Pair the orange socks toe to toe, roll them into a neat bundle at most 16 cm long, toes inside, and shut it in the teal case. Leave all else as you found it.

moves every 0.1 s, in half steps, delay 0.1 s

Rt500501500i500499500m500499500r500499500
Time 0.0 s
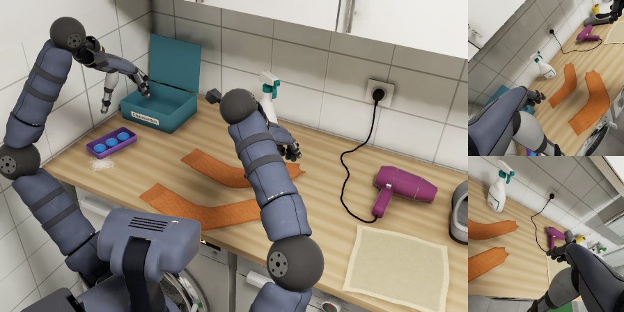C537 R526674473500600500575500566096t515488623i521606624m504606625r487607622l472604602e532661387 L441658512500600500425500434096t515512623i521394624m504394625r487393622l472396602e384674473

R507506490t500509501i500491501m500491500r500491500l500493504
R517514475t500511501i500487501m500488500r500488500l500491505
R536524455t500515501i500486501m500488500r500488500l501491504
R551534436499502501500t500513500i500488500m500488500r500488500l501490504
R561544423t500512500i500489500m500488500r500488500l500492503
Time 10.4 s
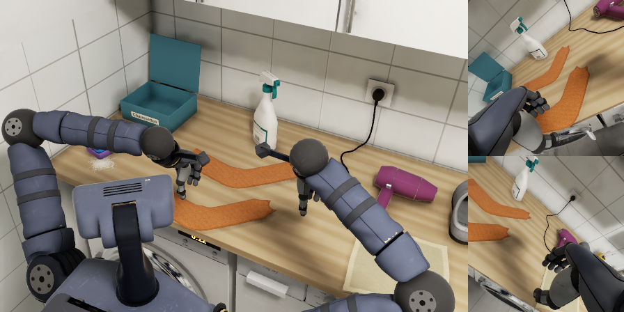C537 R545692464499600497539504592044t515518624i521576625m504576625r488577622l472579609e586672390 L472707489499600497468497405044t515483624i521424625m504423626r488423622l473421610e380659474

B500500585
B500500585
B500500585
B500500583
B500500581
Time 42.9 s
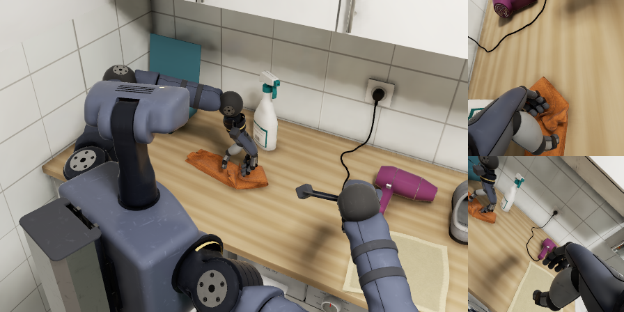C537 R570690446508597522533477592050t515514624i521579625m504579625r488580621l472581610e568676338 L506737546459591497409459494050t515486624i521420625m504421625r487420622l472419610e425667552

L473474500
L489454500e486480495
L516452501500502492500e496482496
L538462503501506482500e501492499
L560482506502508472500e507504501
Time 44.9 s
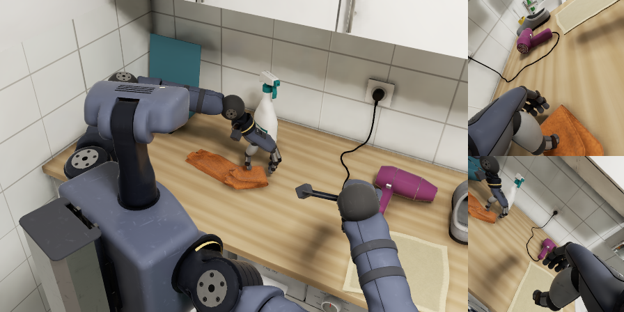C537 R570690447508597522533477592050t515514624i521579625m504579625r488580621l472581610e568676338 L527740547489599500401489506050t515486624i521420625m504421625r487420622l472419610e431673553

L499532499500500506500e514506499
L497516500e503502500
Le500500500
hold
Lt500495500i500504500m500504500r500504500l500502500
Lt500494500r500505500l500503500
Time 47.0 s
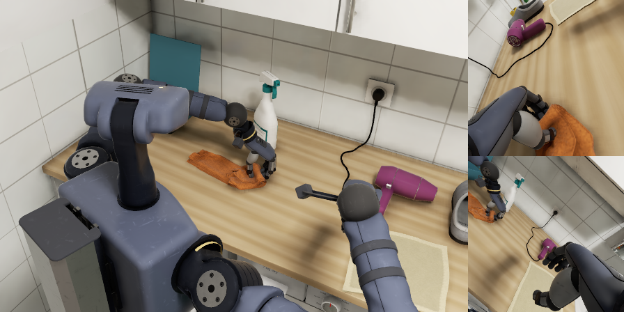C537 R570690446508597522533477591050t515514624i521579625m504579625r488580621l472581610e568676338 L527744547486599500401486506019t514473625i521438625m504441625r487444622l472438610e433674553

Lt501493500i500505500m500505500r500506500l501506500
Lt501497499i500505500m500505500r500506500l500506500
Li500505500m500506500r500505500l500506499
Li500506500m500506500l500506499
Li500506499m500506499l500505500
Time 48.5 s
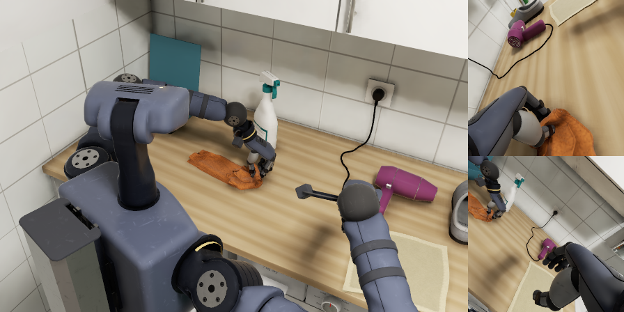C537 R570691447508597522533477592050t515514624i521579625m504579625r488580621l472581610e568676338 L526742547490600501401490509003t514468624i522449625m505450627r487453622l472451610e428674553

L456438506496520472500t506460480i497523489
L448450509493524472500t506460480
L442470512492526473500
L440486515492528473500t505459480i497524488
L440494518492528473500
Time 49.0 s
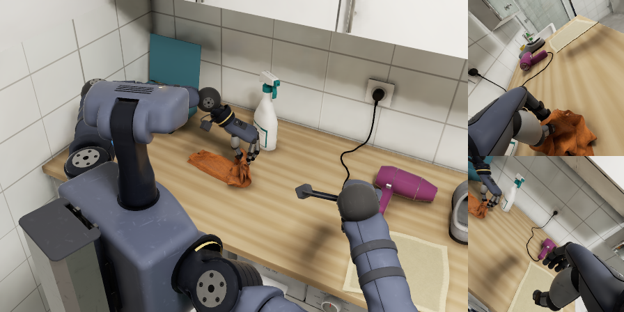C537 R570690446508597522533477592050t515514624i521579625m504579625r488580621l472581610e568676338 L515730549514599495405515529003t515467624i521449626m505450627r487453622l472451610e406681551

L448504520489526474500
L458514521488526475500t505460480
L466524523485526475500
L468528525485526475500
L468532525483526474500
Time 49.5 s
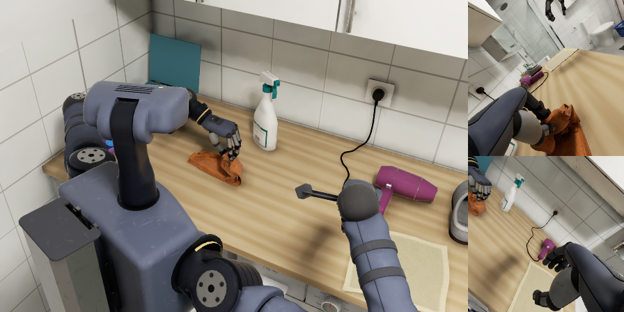C537 R570690446508597522533477591050t515514624i521579625m504579625r488580621l472581610e568676338 L503732555534592478421540546003t516467624i521448626m505449627r487453622l472451610e398690549

L470530524483526474500e517546499
L474528522486522476500e524550500
L480524519489518482500t504462481i497524488e523542499
L488514510495510490500t502471488i498515493m500508494r500495500l499495500e516526501
Lt500491497i499499498m499494497r500490500l499489501
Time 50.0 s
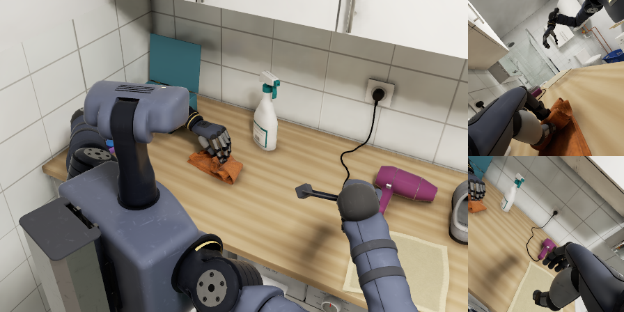C537 R570691447508597522533477592050t515514624i521579625m504579625r488580621l472581610e568676338 L497739560545580459441561553003t516466624i521448626m505449627r487453622l472451610e403701549

Lt499506500i500487499m499487499r499482500l499479501
Lt499510501i501488499m499486499r501487500l501484500
Lt499511501i501488499m500488499r501491499l501491499
Li500494499m500495499r501495500l501497499
Lt500501500i500499500m500499500
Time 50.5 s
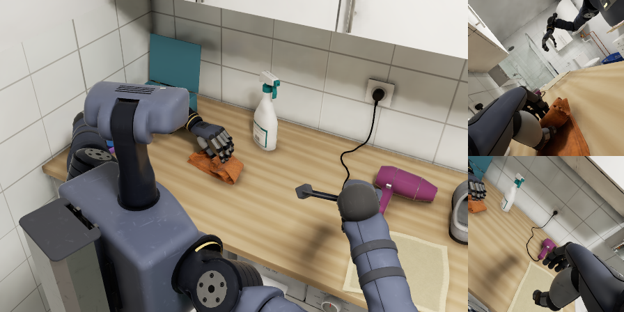C537 R570690447508597522533477592050t515514624i521579625m504579625r488580621l472581610e568676338 L497739560545580459441561554027t515474625i521432625m504432625r488435621l472431610e403701549

L500498500501500501500t500503500i500498501m500498501r500495500l501496500
L497482500507500510500t500510500i500490501m500489501r500489500l501488500
L494464503513500518500t500511500i500489500m500489500r500489500e493482502
L497452500521502525500r500491500
L501454496524500527500
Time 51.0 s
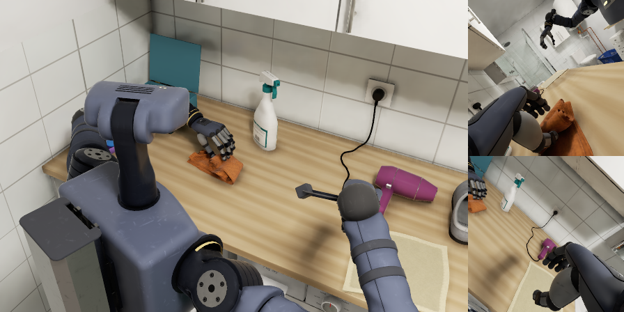C537 R570690447508597522533477592050t515514624i521579625m504579625r488580621l472581610e568676338 L496734561538586465437551558047t515484625i521422626m504422626r488422622l473419610e402697549

L508466491519488526500
L514480485514478524500
L518492481511474521500
L522496476511472521500
L526500475511470521500
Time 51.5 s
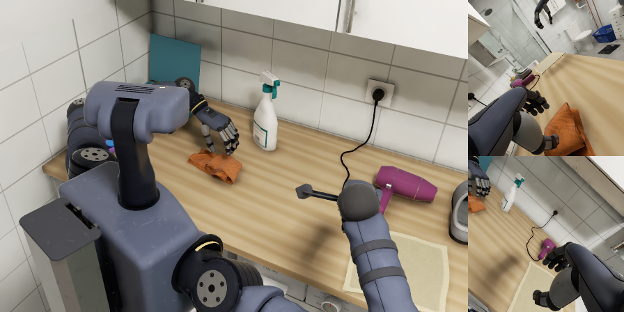C537 R570690447508597522533477592050t515514624i521579625m504579625r488580621l472581610e568676338 L498728558520596483419526553051t515486625i521420625m504421625r488420622l473419610e399690549

L527502473509470519500
L527502473509470519500
L527502473509470519500
L525502476509474517500
L519502482509480514500
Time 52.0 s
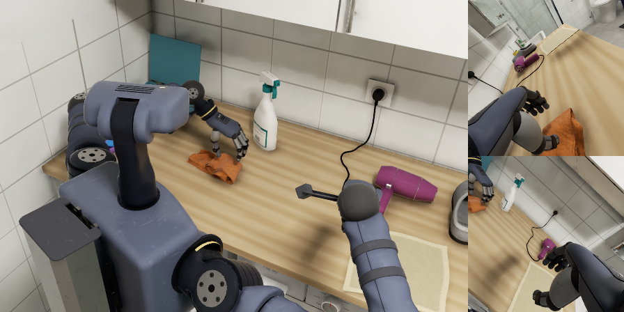C537 R570690447508597522533477592050t515514624i521579625m504579625r488580621l472581610e568676338 L505729551505600496405506530051t515486625i521420625m504421625r488420622l473419610e403687551

L512500490505488507500e514484505
Le504490501
hold
hold
hold
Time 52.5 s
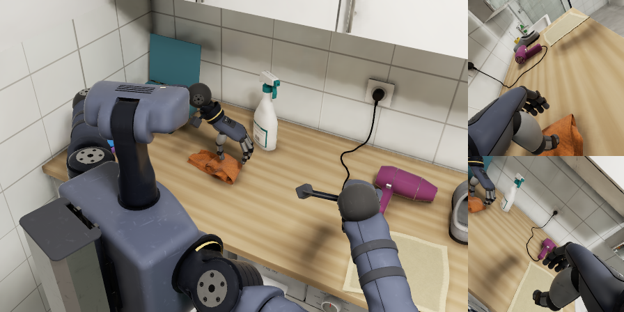C537 R570690447508597522533477592050t515514624i521579625m504579625r488580621l472581610e568676338 L507729549501600500403501523051t515486625i521420625m504421625r488420622l473419610e405685551

hold
L497514500500502506500
L493530502503504511500
L493544502505506515500
L493550502505506515500
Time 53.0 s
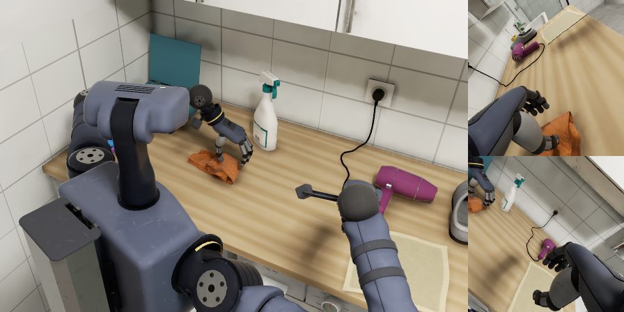C537 R570690446508597522533477592050t515514624i521579625m504579625r488580621l472581610e568676338 L505733550496600501403495525051t515486625i521420625m504421625r488420622l473419610e407686552

L493546502503506514500
L493538502503504511500
L497528500
L499520499
L500512500
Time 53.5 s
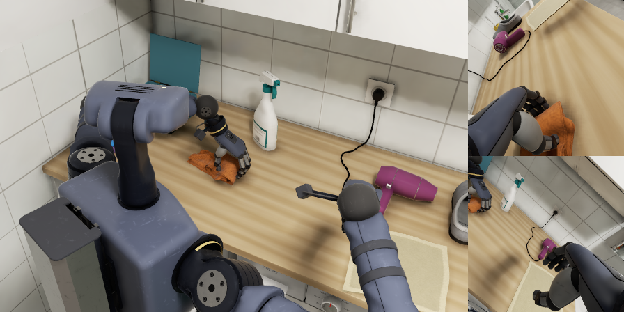C537 R570690447508597522533477592050t515514624i521579625m504579625r488580621l472581610e567676338 L504744550486599504405486528051t515486625i521420625m504421625r488420622l473419610e410688552

hold
hold
Lt501495500i500504500m500504500r500504500l500502500
Lt501494500i500505500m500505500r500505500l500503500
Lm500505500r500505500
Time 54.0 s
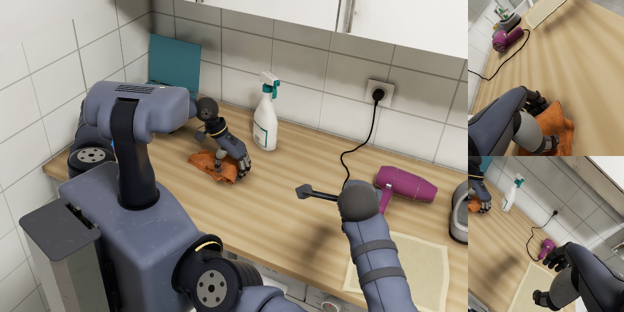C537 R570690446508597522533477591050t515514624i521579625m504579625r488580621l472581610e567676338 L504744550486599504405485528046t515485625i521423625m504424625r488423622l473420610e410688552

Lt500495500i500505500m500505500r500505500l500503500
Lt500495500i500505500m500505500r500505500l500503500
Li500505500m500505500r500505500l500503500
Lt501494500i500505500m500505500r500505500l500503500
Li500505500m500505500r500505500l500503500
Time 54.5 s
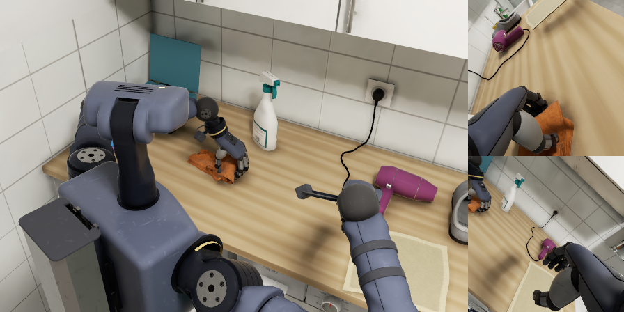C537 R570690446508597522533477591050t515514624i521579625m504579625r488580621l472581610e568676338 L504744550486599504405485528038t514483625i521430625m504431625r488430622l473425610e410688552

Lt501493500i500505500m500505500r500505500l500503500
Lt501498500i500505500m500505500r500505500l500504500
Li500505500m500506500r500505500l500504500
L500504500i500505500m500506500r500505500l500504500
Li500506500m500506500r500505500l500505500
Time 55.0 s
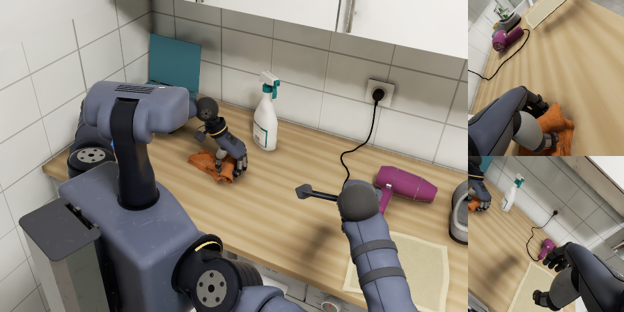C537 R570690446508597522533477591050t515514624i521579625m504579625r488580621l472581610e567676338 L504744550486599505405485528030t515483625i521437626m504439626r488438622l473430610e410688552

Li500506500m500506500r500505500l500505500
Li500506499m500506499r500505500l500505500
Li500507499m500506499r500505500l500506500
Li500506500m500506500r500506500l500506500
Li500505500m500505500r500506500l500506500
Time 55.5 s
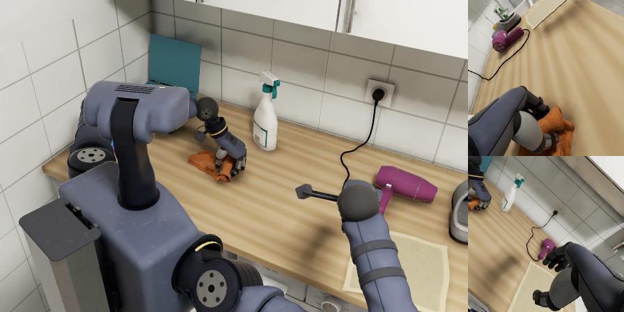C537 R570690446508597522533477591050t515514624i521579625m504579625r488580621l472581610e567676338 L504744550486599504405485528023t515484625i521446626m504447626r488445622l472439610e410688552

Li500506499m500506499r500506500l500506500
Li500507498m500505499r500506499l500506500
Lt501478496i499508497m500505498l500509500
Lt503463490i498514494m501508496
L497500500499502499500t505453482i498519490m501511493r500501500
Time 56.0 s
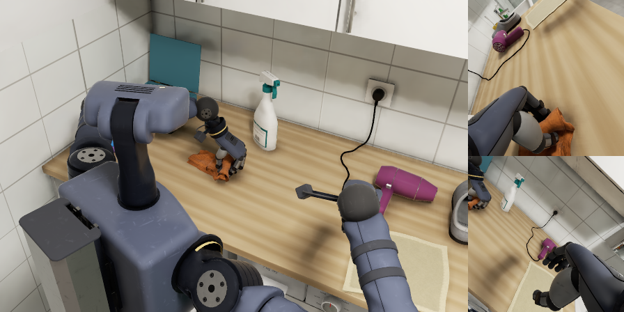C537 R570690446508597522533477591050t515514624i521579625m504579625r488580621l472581610e568676338 L504744550486599504405485528011t515478624i520452624m504452625r488452622l472450610e410688552

L493484505497506494500t505457482i499520490m502512493
L486466512495508487500t505459483m500512494
L474448522494514480500t504459482i499521489
L463438531491518478500t504458482
L451446542489522476500i498522488
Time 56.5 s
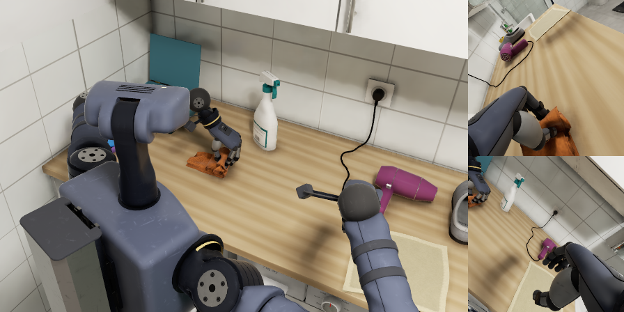C537 R570690447508597522533477592050t515514624i521579625m504579625r488580621l472581610e568676338 L499734555498600500408498538007t516473624i521452625m505452626r487452622l472451610e402687550

L445464548488526478500
L441482552489526479500t504458481e470502488
L444490552489526479500e480498492
L448502545488526481500e494504497
L458510537484526482500e514518505
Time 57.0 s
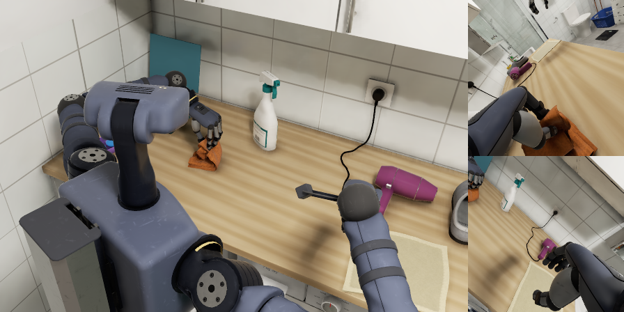C537 R570690447508597522533477591050t515514624i521579625m504579625r488580621l472581610e568676338 L485729567517598487421521557006t517472624i521451625m506451626r487452622l472451610e395688548

L465522533482526481500e523522508
L467528530482526481500
L469530528482526481500
L470530527482526481500
L474528522484522485500
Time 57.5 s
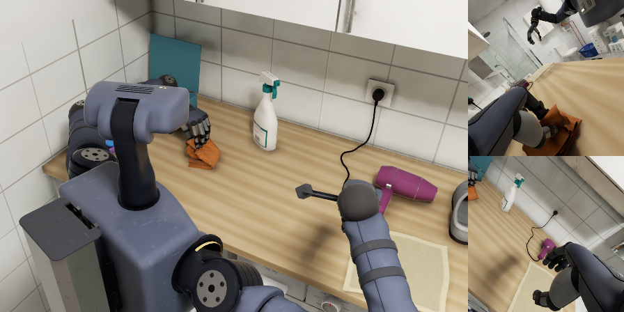C537 R570690447508597522533477591050t515514624i521579625m504579625r488580621l472581610e568676338 L477735574528590466442544568006t518471624i521450626m506451627r488452622l472451610e404695550

L480522519488518489500t502461483i497524488l500499500
L488514510494510495500t500469488i498515493m499506495r499495500l499495500
Lt497488497i500498499m498490500r499486501l499487500
Lt496501500i499485501m499486500r500483500l500482500
L500500500500500500500t496503500i496484500m500487499r501489500
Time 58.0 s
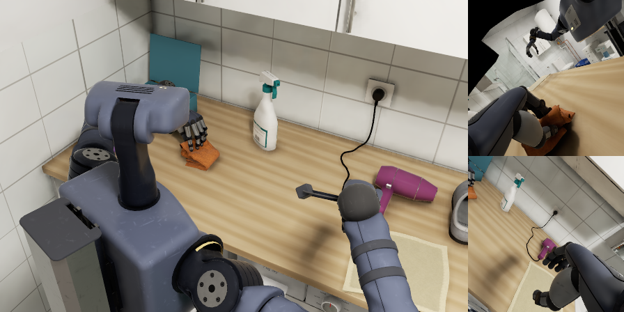C537 R570690446508597522533477591050t515514624i521579625m504579625r488580621l472581610e568676338 L474738576530586458450551570012t517470624i524443626m504441627r487441622l471440610e411698551

Lt497505500i497485498m500488498r501491499
Lt498504500i496490497l501496499
Lt499502500i499498499m500498499
L499494499501500501500t500504500i500498501m500498500r500495500l500494500
L496476502510500507500t501511500i501492501m500490500r500488500l500489500
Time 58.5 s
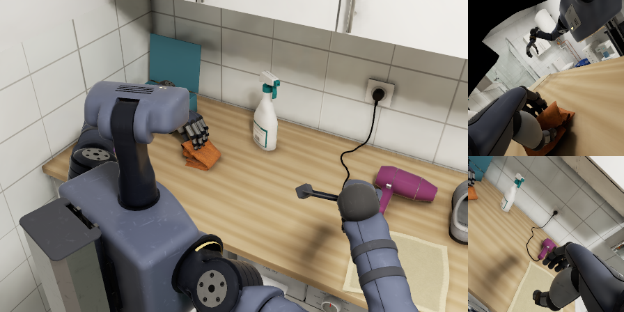C537 R570690447508597522533477592050t515514624i521579625m504579625r488580621l472581610e568676338 L474738577529586458450551570030t514476624i520430625m504431625r488431621l473430609e411698551

L494458503519500515500
L497448500525498520500l500492500
L503450494526494522500
L509464487526488522500
L515480484524480522500
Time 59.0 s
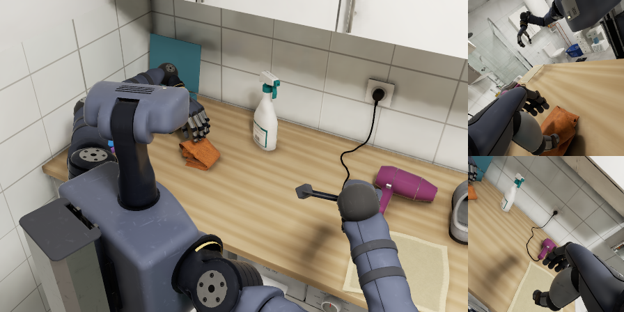C537 R570690446508597522533477592050t515514624i521579625m504579625r488580621l472581610e568676338 L474727576515597479440526576050t515486624i521421625m504420625r488420621l472418609e403689550

L519490479522476520500e467476491
L522494476521476519500
L522496479518480516500
L518496484515484514500
L511498491509490508500
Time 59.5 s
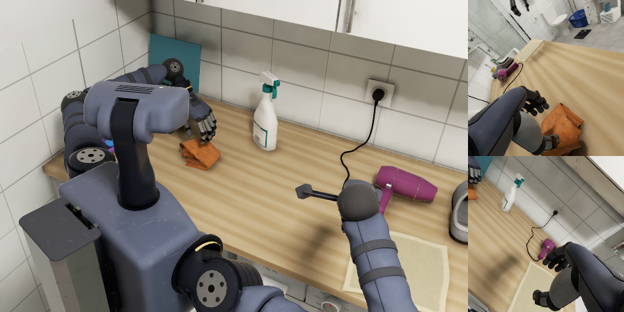C537 R570690446508597522533477592050t515514624i521579625m504579625r488580621l472581610e568676338 L478726572501600499424501565050t515486624i521421625m504420625r488420621l472418609e397685549

hold
hold
hold
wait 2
Lt500502500i500497500
Lt500513501i501484498m500491500r500496500l500499500
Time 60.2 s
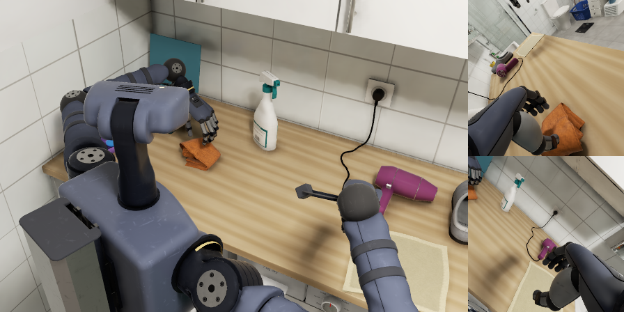C537 R570690447508597522533477592050t515514624i521579625m504579625r488580621l472581610e568676338 L479726572500600500423500564050t515486624i521421625m504420625r488420621l472418609e397685549

Lt497530497i500470494m500475497r500482498l499491498
Lt498540489i500461488m500459489r500468494l498477492
Lt500537482i500466484m500461485r500460487l498469485
Li500479487m500476488r500471488l498468477
Lt501511490i500490493m500488492l500481483
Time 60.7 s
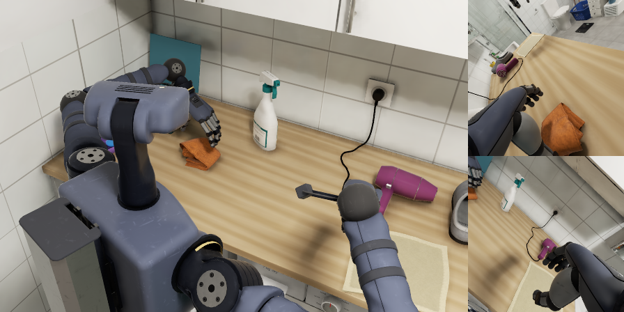C537 R570690447508597522533477592050t515514624i521579625m504579625r488580621l472581610e568676338 L479726572500600500423500564096t514527614i521376612m504377613r488383613l470391599e397685549

Lt501507493r500491493l500490489
Lt501502497
L499508501500498500500t500497502i500501500m500500501r500499500l500500501
L499524504500494500500t500492506i500504502m500503501
L496540507500492500500t500498501i500502501m500501500
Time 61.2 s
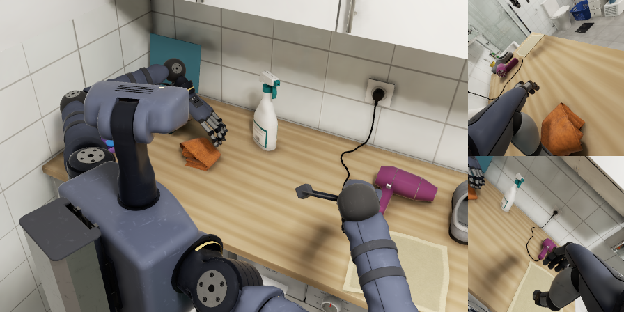C537 R570690446508597522533477592050t515514624i521579625m504579625r488580621l472581610e568676338 L479727572500600500422500563096t515535607i521371607m504370609r488371606l470376585e396686548

L498552509500490500500t500494505i500505504m500502501
L497556506t500489507i500508505m500503502
L499556501t500485509i500509505m500505502
L500548500t500504497i500498499m500499500
L503540500t500511493i500494497m500498500
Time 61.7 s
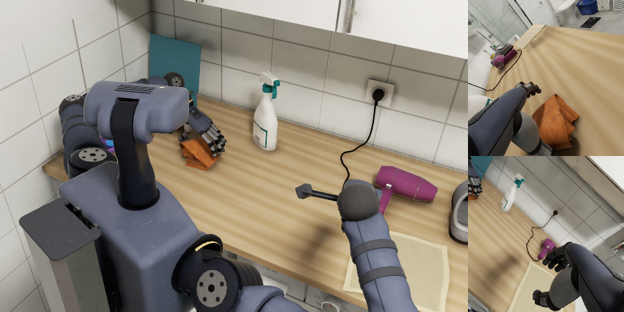C537 R570690447508597522533477592050t515514624i521579625m504579625r488580621l472581610e568676338 L478741573499600500419500559096t515520617i521381613m504375611r488372607l470377586e396689548

L501526499t500512493
L500512500
hold
hold
Lt500493505i500507506m500508506r500509507l502508508
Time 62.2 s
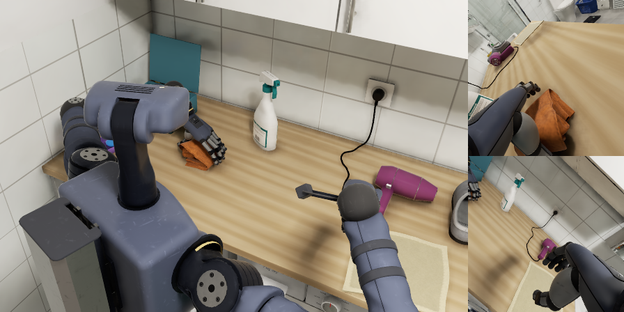C537 R570690447508597522533477592050t515514624i521579625m504579625r488580621l472581610e568676338 L478745573500600500419500559096t515533610i521374610m504373611r488372607l470377586e396690548

Lt500489508i500511509m500512509r500512509l502511510
Lt500489508i500512509m500512509r500512509l502511510
Li500513509m500511508r500512508l500510508
Lt501496502i500513507m500512506r500512506l500511508
Lt500497501i500513505m500512504r500513504l500510506
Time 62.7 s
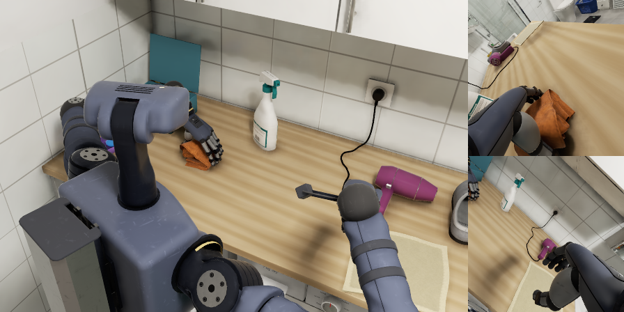C537 R570690447508597522533477592050t515514624i521579625m504579625r488580621l472581610e568676338 L478745573500600500419500559096t515520619i521391623m504390623r488390620l472393601e396690548

Lt500496502i500513503m500512502r500512501l501510505
Lt500493504i500510501m500510501r500513500l500506503
Lt500493504i500512500m500513500r500512500l500502501
Lt500489504i500511500m500512500r500513500
Lt500488502i500511500m500512500r500513500
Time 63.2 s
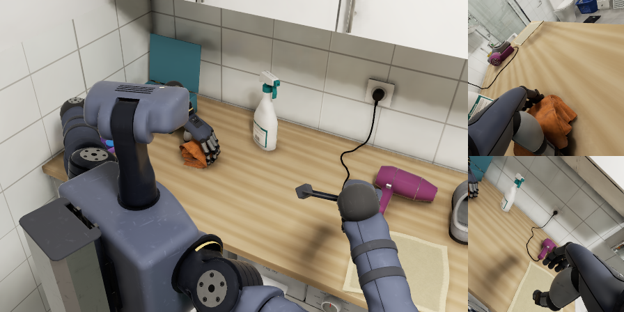C537 R570690447508597522533477592050t515514624i521579625m504579625r488580621l472581610e568676338 L478745573500600500419500559087t515511623i521410625m504409625r488410621l472402606e396690548

Lt500490501i500512500m500512500r500512500
Lt500488500i500511500m500512500r500512500
Lt500489500i500511500m500512500r500505500
Lt500488500i500505500m500505500r500505500
Lt500489500i500504500m500505500r500503500
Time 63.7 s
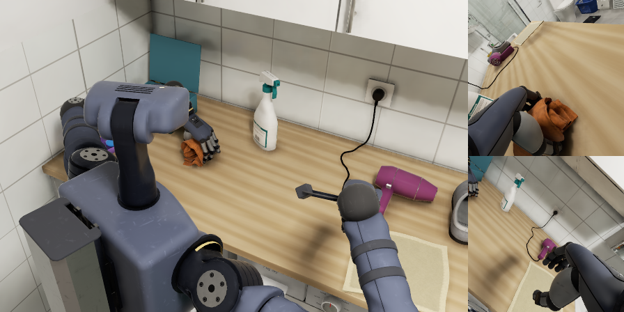C537 R570690447508597522533477592050t515514624i521579625m504579625r488580621l472581610e568676338 L478745573500600500419500559053t515493625i521426626m504426625r488425622l472402605e396690548

Lt500489500l500492496
Lt500489500m500502500
Lt500494499i500505499m500502499r500507500
Lt501480496i500514497m500507498r500508500l500499500
Lt503468490i500521494m500512497r500508500l500502501
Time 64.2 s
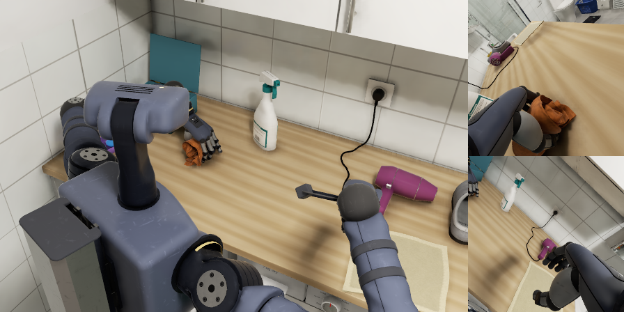C537 R570690447508597522533477592050t515514624i521579625m504579625r488580621l472581610e568676338 L478745573500600500419500559033t515479624i521432625m504430624r488432622l472395602e396690548

Lt502474493i500516496r500505500
Lt501489497i500508498m500506499r500506500l500499500
Lt500498500i500505500m500503501r500507500l500498499
Lt500501501i500504500
Lt499502501i500503500m500502501r500505499l500501500
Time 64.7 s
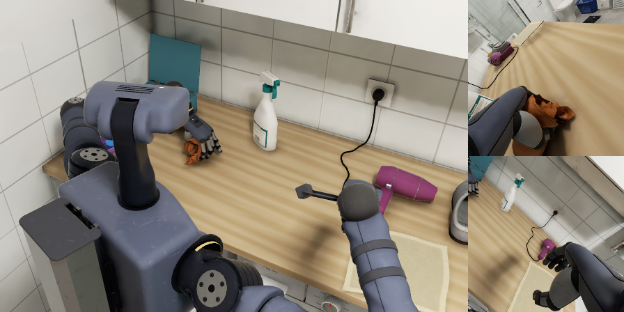C537 R570690446508597522533477592050t515514624i521579625m504579625r488580621l472581610e568676338 L478745573500600500419500559015t516469622i521440624m504438624r488439622l472395602e396690548

Lt499502501i500502500r500505499
Lt499502501l500499500
Lt499502500l500497498
Lt499501500i500501500
Lt500501500r500502500
hold
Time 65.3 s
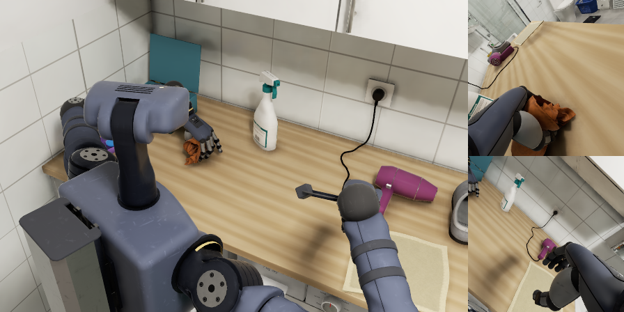C537 R570690447508597522533477592050t515514624i521579625m504579625r488580621l472581610e568676338 L478745573500600500419500559020t516476624i521441625m504440625r487444622l472393600e396690548

Ll500499500
Lt499500500i500500501
hold
Ll500502501
Ll500502502
hold
L497486503499494499500
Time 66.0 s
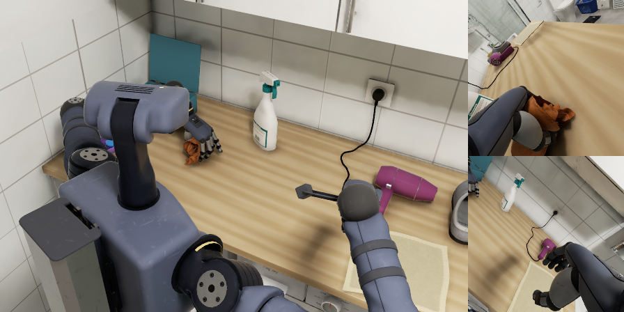C537 R570690447508597522533477592050t515514624i521579625m504579625r488580621l472581610e568676338 L478745573500600500419500559022t515476624i521440626m504440625r487444622l472395602e396690548

L492464509500486497500l500501500e481482494
L488434516500478497500l500501501
L482408522501472496500l500501501
L480396528501466496500
L474396534501462496500
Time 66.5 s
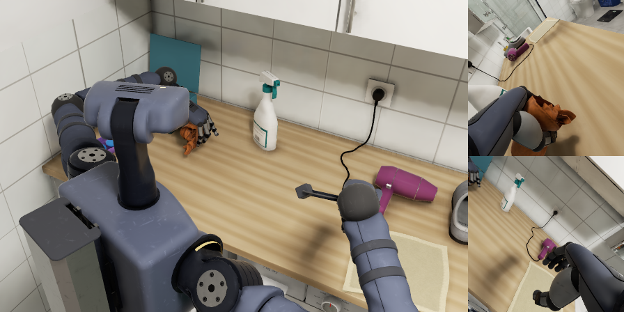C537 R570690447508597522533477592050t515514624i521579625m504579625r488580621l472581610e568676338 L475727578503600501408502540022t515477624i521440626m504440625r487444622l472398604e389685545

L471414541501462496500
L468434544501464496500l500501500
L468454544501464496500
L469468542501462496500l500501500
L471480544503462494500l500501501
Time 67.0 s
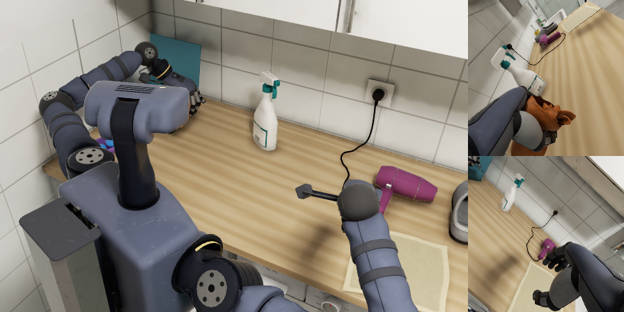C537 R570690447508597522533477592050t515514624i521579625m504579625r488580621l472581610e568676338 L467710590506600503400506506022t515477624i521440626m504440625r487444622l473403606e383682542

L468486544503462494500l500502501
L465492547501462496500l500501500
L464496551501462496500l500499500
L462500552503462494500l500498499
L462500552503462494500l500508503
